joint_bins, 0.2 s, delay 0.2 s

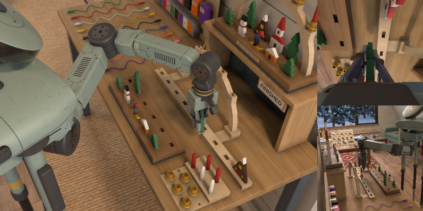R joints -29 105 82 108 74 92 32, 641 -209 105, 1 0 -100, 93 -37 1, 11. Torso joints 610. Base. Camera -88 -684 1004, 54 49 -69, 68 -73 1

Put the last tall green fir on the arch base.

104 125 123 149 127 128 130 0 128 128 128 128
